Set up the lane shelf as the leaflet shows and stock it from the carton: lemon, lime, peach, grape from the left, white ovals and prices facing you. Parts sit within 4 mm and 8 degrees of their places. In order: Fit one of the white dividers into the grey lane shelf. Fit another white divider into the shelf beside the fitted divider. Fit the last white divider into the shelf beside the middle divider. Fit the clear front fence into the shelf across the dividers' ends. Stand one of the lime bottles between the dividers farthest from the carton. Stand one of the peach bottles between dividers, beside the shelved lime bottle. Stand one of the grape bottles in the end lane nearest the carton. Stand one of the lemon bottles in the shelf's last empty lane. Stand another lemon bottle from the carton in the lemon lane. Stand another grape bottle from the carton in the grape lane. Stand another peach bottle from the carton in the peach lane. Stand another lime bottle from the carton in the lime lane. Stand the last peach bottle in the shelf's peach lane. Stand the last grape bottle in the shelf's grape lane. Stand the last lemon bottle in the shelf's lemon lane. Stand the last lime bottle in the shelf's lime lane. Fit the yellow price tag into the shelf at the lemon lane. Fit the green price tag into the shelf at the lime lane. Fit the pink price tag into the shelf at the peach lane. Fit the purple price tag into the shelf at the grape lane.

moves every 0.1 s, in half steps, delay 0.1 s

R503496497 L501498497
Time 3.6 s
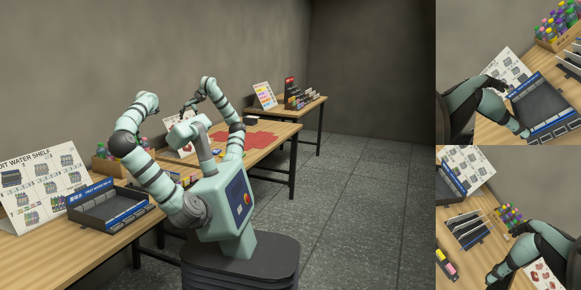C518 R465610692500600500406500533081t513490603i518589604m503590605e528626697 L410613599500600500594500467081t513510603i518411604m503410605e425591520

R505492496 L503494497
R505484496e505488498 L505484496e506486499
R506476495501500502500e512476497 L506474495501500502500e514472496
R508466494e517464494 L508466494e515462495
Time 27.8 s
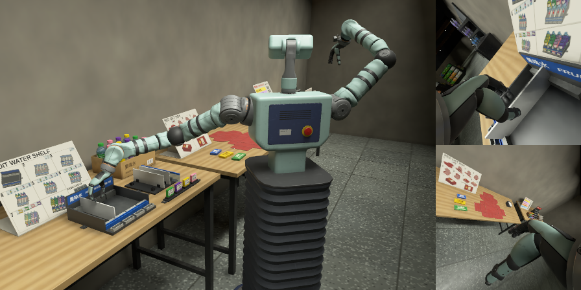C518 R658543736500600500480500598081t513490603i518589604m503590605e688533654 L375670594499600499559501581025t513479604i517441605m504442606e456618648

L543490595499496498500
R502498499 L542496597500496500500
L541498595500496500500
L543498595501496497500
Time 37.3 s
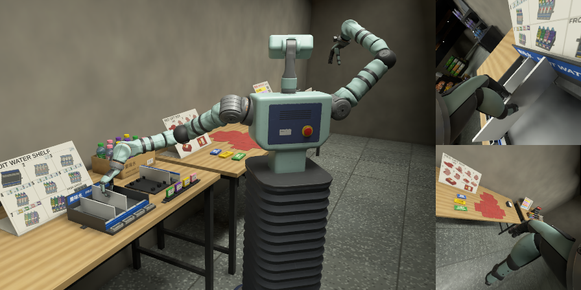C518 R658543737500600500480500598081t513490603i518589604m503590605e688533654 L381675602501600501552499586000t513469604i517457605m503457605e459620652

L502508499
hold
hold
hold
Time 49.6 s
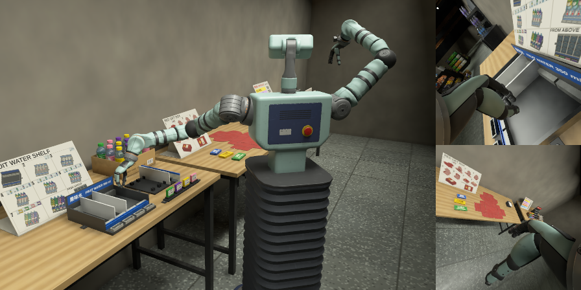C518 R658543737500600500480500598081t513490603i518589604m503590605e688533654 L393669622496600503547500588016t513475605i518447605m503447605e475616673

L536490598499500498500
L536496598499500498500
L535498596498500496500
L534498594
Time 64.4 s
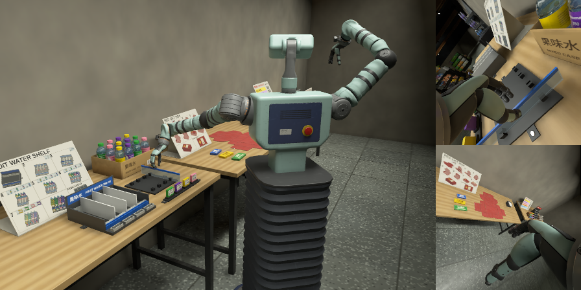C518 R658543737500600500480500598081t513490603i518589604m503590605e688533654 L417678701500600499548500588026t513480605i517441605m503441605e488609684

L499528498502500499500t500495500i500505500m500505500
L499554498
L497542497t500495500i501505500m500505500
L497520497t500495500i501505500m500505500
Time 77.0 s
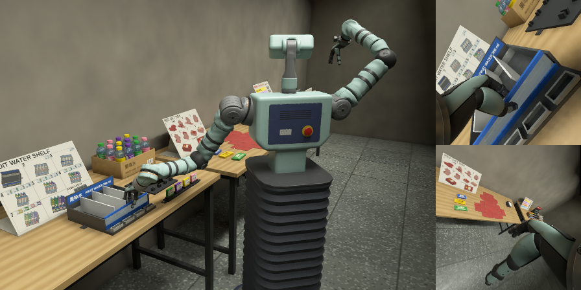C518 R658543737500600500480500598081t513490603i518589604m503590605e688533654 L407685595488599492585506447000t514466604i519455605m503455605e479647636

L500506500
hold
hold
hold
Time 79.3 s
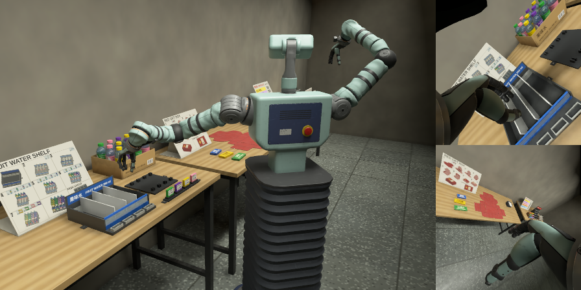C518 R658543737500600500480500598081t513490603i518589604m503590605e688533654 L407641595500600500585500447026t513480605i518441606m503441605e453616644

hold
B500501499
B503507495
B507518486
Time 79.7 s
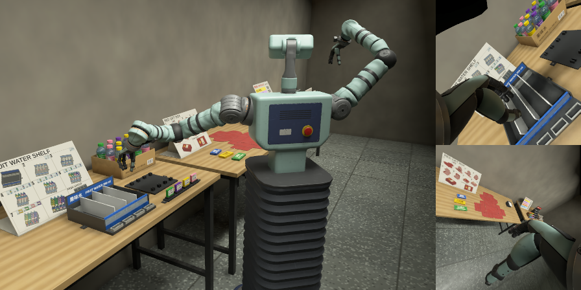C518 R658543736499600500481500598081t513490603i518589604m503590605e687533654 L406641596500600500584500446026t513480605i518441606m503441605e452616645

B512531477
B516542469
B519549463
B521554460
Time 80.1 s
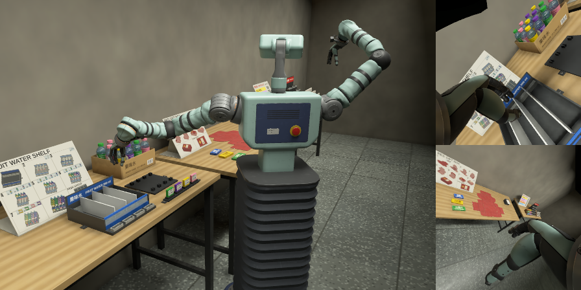C518 R652543732499600500489500599081t513490603i518589604m503590605e676532649 L390641612500600500580500440026t513480605i518441606m503441605e441616654

B522555459
B521552460
B519547464
B515539471
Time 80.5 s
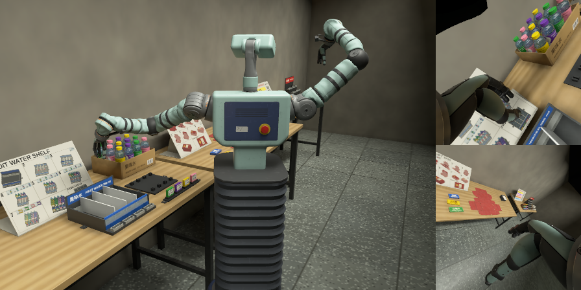C518 R636542728500600500502500600081t513490603i518589604m503590605e649533640 L361642644501600500571499430026t513480605i518441606m503441605e417615681

B511528479
B506515488
hold
hold
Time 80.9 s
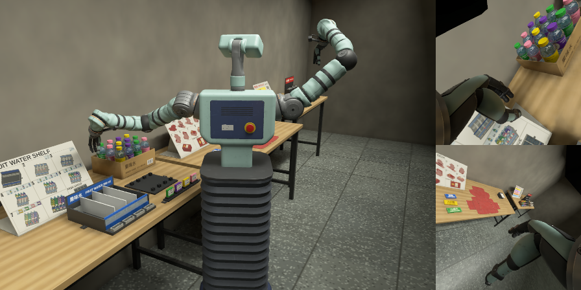C518 R632542727500600500506500600081t513490603i518589604m503590605e642534639 L354642655501600499568499427026t513480605i518441606m503441605e411615690

hold
hold
hold
hold
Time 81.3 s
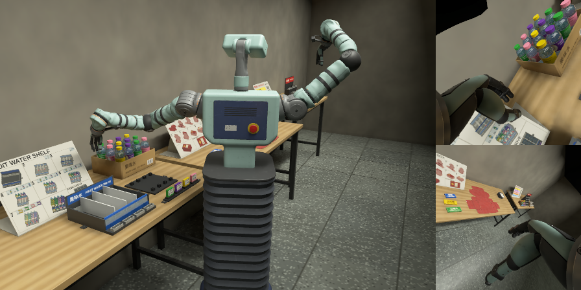C518 R634543726500600500506500600081t513490603i518589604m503590605e642533639 L355641654500600500568500427026t513480605i518441606m503441605e411616689

hold
hold
hold
hold
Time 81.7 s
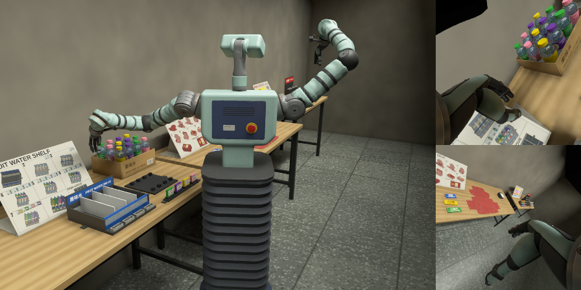C518 R633543726500600500506500600081t513490603i518589604m503590605e642533639 L355641654500600500568500427026t513480605i518441606m503441605e411616689

L495498522500504500500t500505500i500495500m500495500
L486500551500506500500t500509500i500491500m500491500
L479502578500508500500
L473502596500510500500
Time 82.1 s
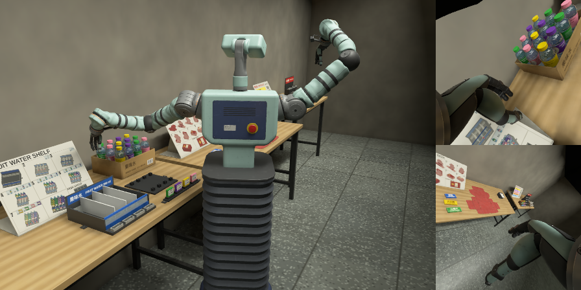C518 R634543726500600500506500600081t513490603i518589604m503590605e642533639 L352641664500600499565499424040t513487605i518434606m503434605e415618692

L473504600501510502500
L473502600503510501500
L473502600503510501500
L473502600503510501500
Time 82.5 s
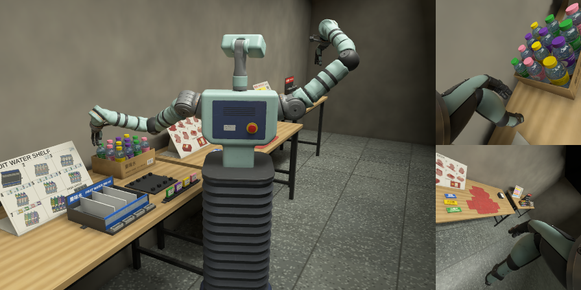C518 R634543726500600500506500600081t513490603i518589604m503590605e642533639 L345643687501600499559499419044t513489605i518433606m503432605e419620694

L473502600503510501500
L471502601503510503500
L471504599502510504500
L473504596501510502500
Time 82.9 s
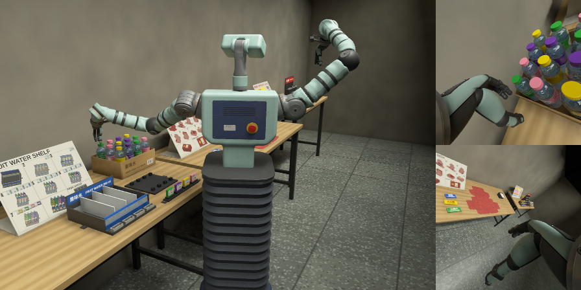C518 R633543726500600500506500600081t513490603i518589604m503590605e642533639 L339644709500600499553499415044t513489605i518432606m503432605e418620693

L476512588503510501500
L479520575503510503500
L486524546503508503500
L493524519503506501500
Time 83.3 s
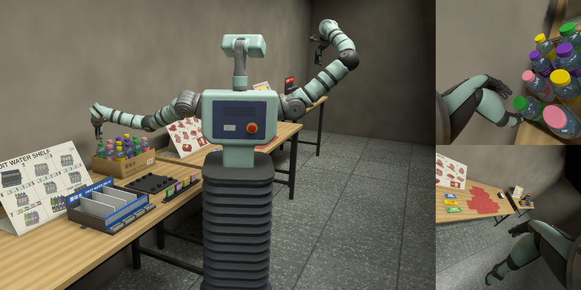C518 R633543727500600500506500600081t513490603i518589604m503590605e642533639 L335648725501600498547498412044t513489605i518432606m503432605e414616691

L500514504503504501500
L501502497
hold
hold
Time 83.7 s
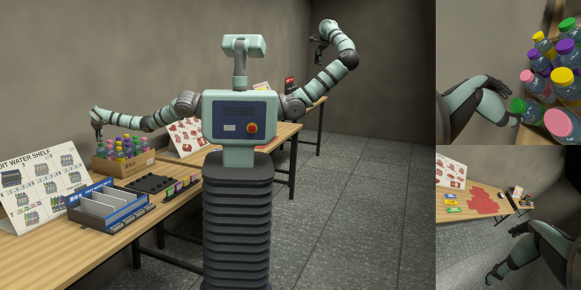C518 R633543726500600500506500600081t513490603i518589604m503590605e642533639 L334651726500600499545499411044t513489605i518432606m503432605e412616689

hold
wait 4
L500516496t500494500i500505500m500505500
L500536496
L501530497503500501500t500494500i500505500m500505500
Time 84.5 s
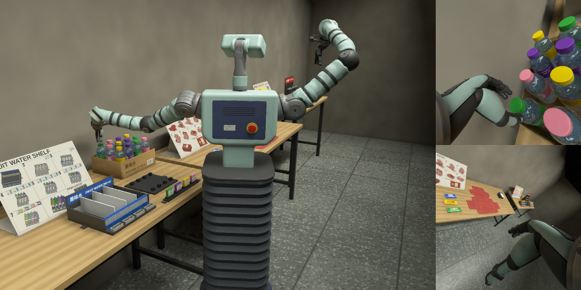C518 R634543726500600500506500600081t513490603i518589604m503590605e642533639 L334655726500600500545500411039t513486605i518435606m503434605e412618688

L501514497t500495500i500506500m500505500
L501504497t500496500i500506500m500505500
L502498499t500496500i500506500m500505500
Lt500496500i500507500m500505500
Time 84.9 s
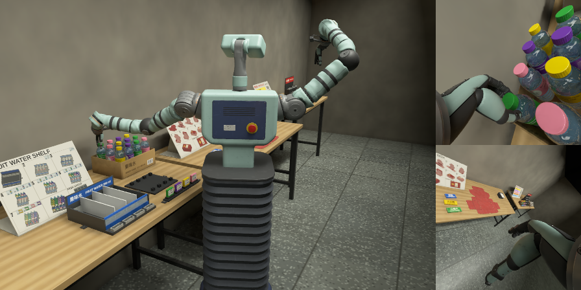C518 R633543726500600500506500600081t513490603i518589604m503590605e642533639 L334658726500600501545501411028t513481605i518441606m503440605e412619687

Lt500496500i500507500m500505500
Lt500501500i500502499m500505500
Lm500505500
Li500500499m500505500
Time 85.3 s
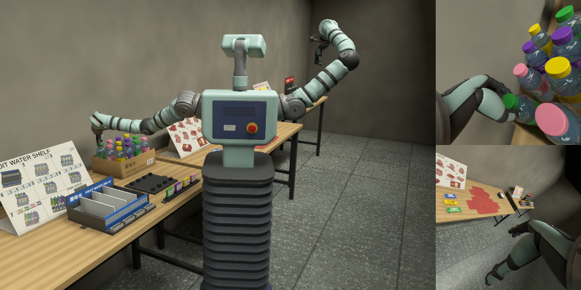C518 R633543726500600500506500600081t513490603i518589604m503590605e642533639 L334658726500600501545501411023t512481605i518445606m503446605e412619687

Lt500496500i500502500m500500499
Lt501492498i500505499m500501499
Lt501491498
L501494497i500506498m500503499
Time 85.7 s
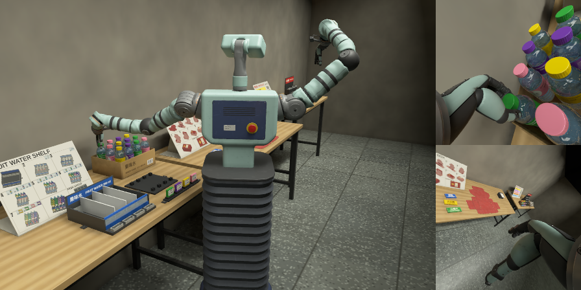C518 R633543726500600500506500600081t513490603i518589604m503590605e642533639 L334658726500600501545501411021t513480605i518445606m503447605e412619687

L501484497t500493499
L501466497
L501434497500496500500
L503404497500490500500
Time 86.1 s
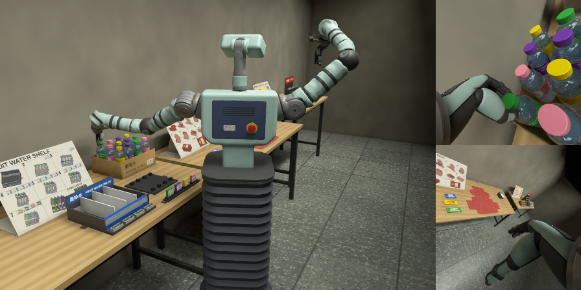C518 R633543727500600500506500600081t513490603i518589604m503590605e642533639 L334656726500600501545501411020t512480605i518446605m503448605e412618688

L505390498500482500500
L505390498500476500500
L503392497500470500500
L502394495500466500500
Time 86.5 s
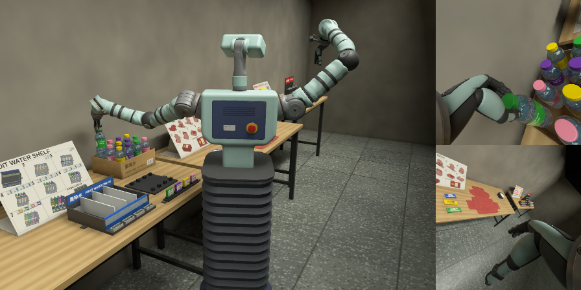C518 R633543727500600500506500600081t513490603i518589604m503590605e642533639 L334632726499600500558501419020t512480605i518446605m503448605e414609697

L506400484500466500500
L513416470500466500500
L521448455500466500500
L526480442499466498500
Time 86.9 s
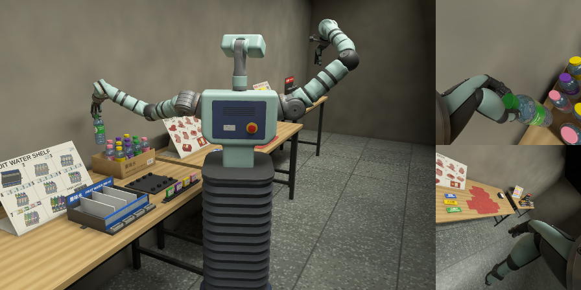C518 R633543727500600500506500600081t513490603i518589604m503590605e642533639 L336613722499600501578501437020t512480605i518446605m503448605e417604703

L532494426499466498500
L537498413500466500500
L539504407499466498500
L539508407497466499500
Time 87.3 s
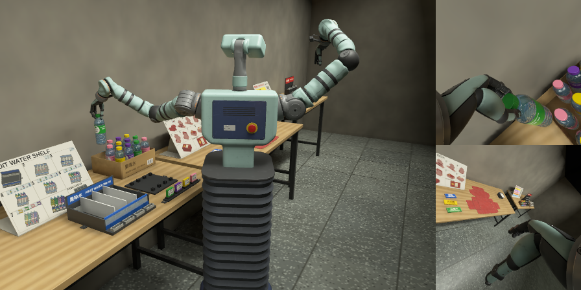C518 R633543727500600500506500600081t513490603i518589604m503590605e642533639 L343613705499600502591502459020t512480605i518446605m503448605e423609705

L539510407497464499500
L539512407499464498500
L537514408499466498500t502492499i499506499m501501500
L535514407497466497500
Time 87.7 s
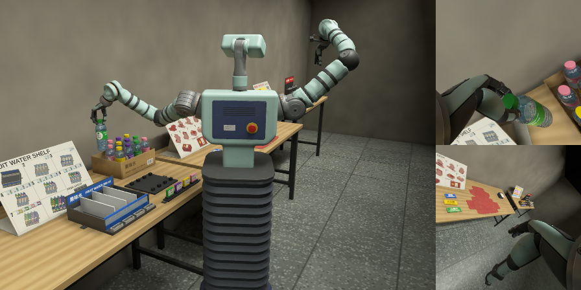C518 R633543726500600500506500600081t513490603i518589604m503590605e642533639 L351616685499600502599501486020t512480605i518446605m503448605e427614705

L531512404497466497500
L528510403499466498500e490524478
L524510403499466498500
L520512400497466499500
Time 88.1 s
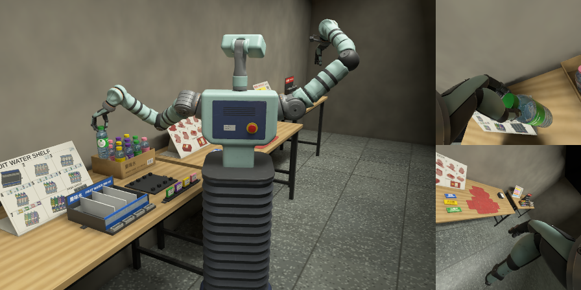C518 R633543727500600500506500600081t513490603i518589604m503590605e642533639 L358619665499600501599500512021t513479605i518445606m504448605e425619701

L518510399497466499500
L516510400497464499500
L512510402497464499500
L510508401498466501500t500493498e468516453
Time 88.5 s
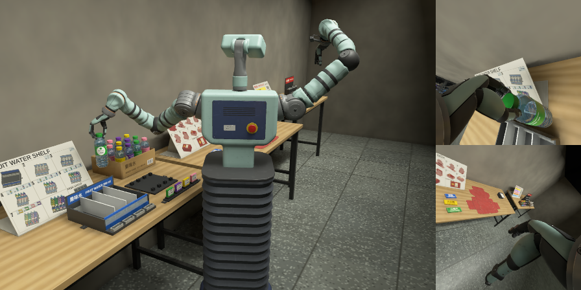C518 R633543726500600500506500600081t513490603i518589604m503590605e642533639 L361623644500600501593500538021t513479605i518445606m504448605e420621694

L509508399500466500500e468516449
L508508397500466500500
L509506399497466499500
L509508404497464499500
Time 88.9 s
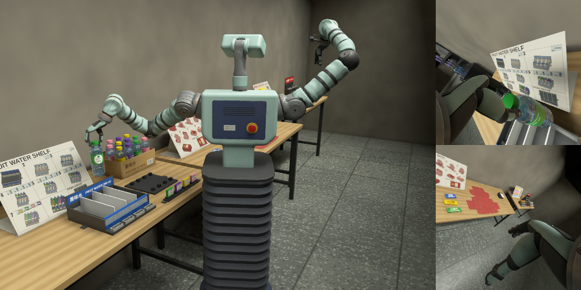C518 R633543726500600500506500600081t513490603i518589604m503590605e642533639 L363626622500600502580499560020t513479605i518445606m504448605e413623683

L507506415498464501500
L505508429498466501500
L505524447497472499500e499524465
L505538463497476499500
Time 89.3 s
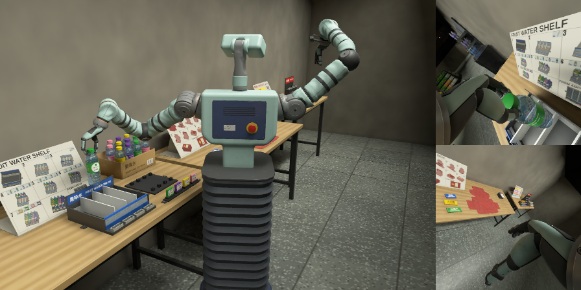C518 R633543726500600500506500600081t513490603i518589604m503590605e642533639 L365629605500600502561499579021t513479605i518445606m504448605e409626674

L503532479498484501500
L501518493498490501500
hold
hold
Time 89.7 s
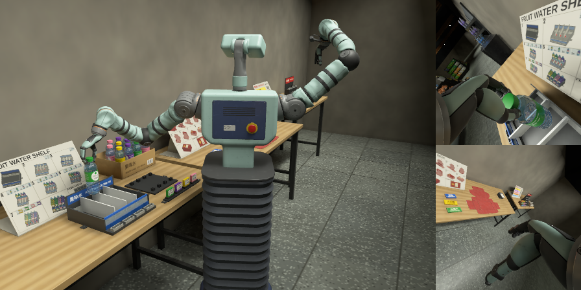C518 R633543726500600500506500600081t513490603i518589604m503590605e642533639 L365636601500600501552500586020t513479605i518445606m504448605e412629673

hold
hold
hold
hold
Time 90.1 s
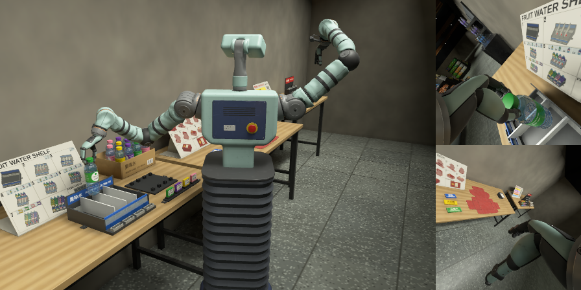C518 R633543726500600500506500600081t513490603i518589604m503590605e642533639 L365636601500600500552500585020t513479605i518445606m504448605e412629673

L503496501
hold
hold
hold
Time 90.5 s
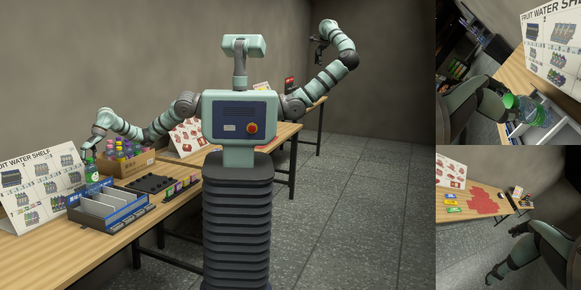C518 R633543726500600500506500600081t513490603i518589604m503590605e642533639 L365636601500600500552500585020t513479605i518445606m504448605e412629673

L503498501498500501500
L503504501497500503500
L500512500
L500524500498500501500
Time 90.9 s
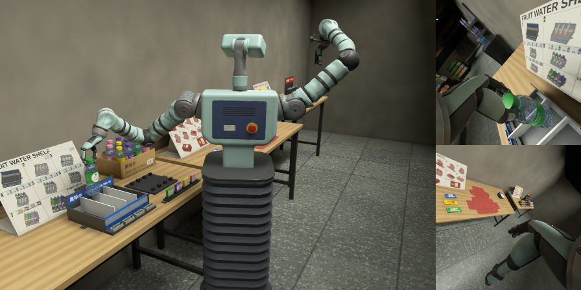C518 R633543726500600500506500600081t513490603i518589604m503590605e642533639 L365638602498600499552502585020t513479605i518445606m504448605e414631673

L500548500
L501568502
L501560502
L500544500
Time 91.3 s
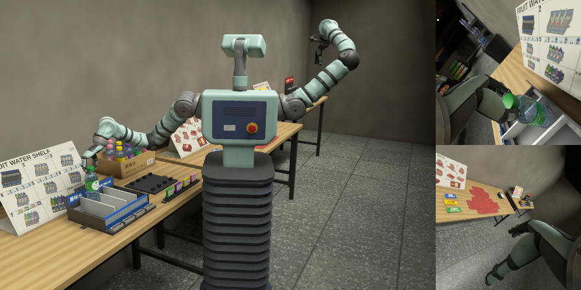C518 R633543726500600500506500600081t513490603i518589604m503590605e642533639 L365650602499600498552502585020t513479605i518445606m504448605e421638673

L500526500
L499510503
L500500500
hold
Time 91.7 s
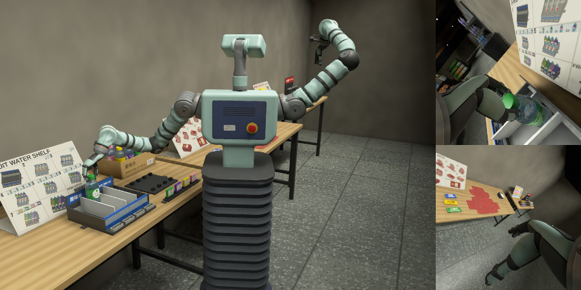C518 R633543726500600500506500600081t513490603i518589604m503590605e642533639 L364656602498600498552502585020t513479605i518445606m504448605e423640673

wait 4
Lt500495499i500505499m500501500
L501494502t500498500i500502500
Lt500501500i500499500m500499500
L502494499t500501500i500499500m500498500
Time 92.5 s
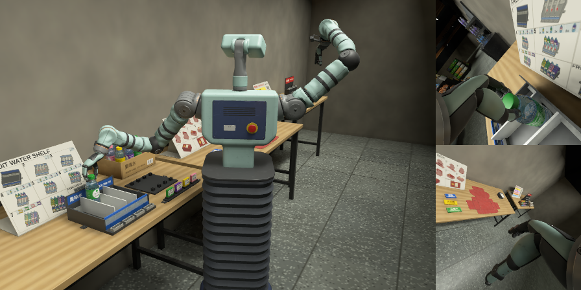C518 R633543726500600500506500600081t513490603i518589604m503590605e642533639 L364656602498600498552502585022t513481605i518445606m504448606e423640673

L502492499t500502500i500498500m500497500
L500490500t500502500i500498500m500497500
L500478500t500505499i500493499m500493499e492496497
L501466502t500511499i499487498m500487499e487490500
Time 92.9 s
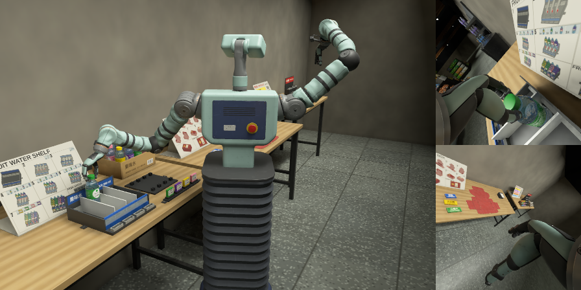C518 R633543726500600500506500600081t513490603i518589604m503590605e642533639 L364655602498600498552502585028t513483605i518442606m504444606e422639673

L499456518500506500500i499490499m500489500e486484513
L499452540500512500500t500504500i500495500e492480526
L497466570502522499500t500499500e511486539
L493482591502530499500
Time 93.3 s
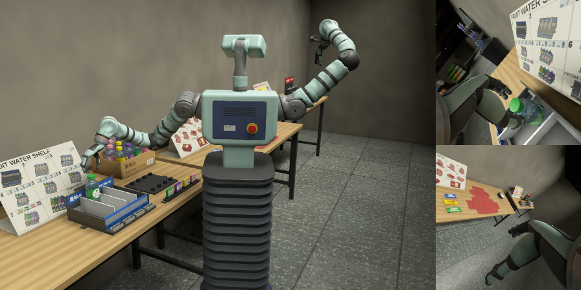C518 R633543726500600500506500600081t513490603i518589604m503590605e642533639 L364645611498600499560502580046t513491604i518432605m504433605e421636679

L493492600500532500500t500498500
L494498602499534498500
L492498603501534497500
L492498603502534499500e539500537
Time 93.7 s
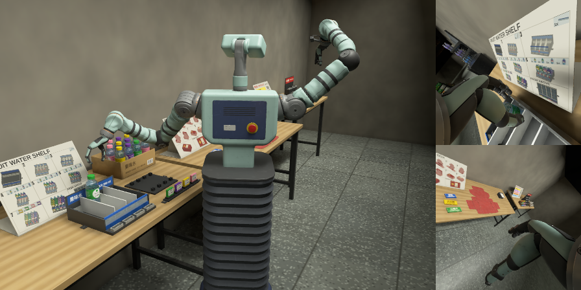C518 R634543726500600500506500600081t513490603i518589604m503590605e642533639 L362644631499600498576502565045t513489604i518432605m504432605e428635687

L494500602502534499500e541500532
L493500600502534499500e537496529
L489498602502534499500e532494527
L488498602502534499500e528494522
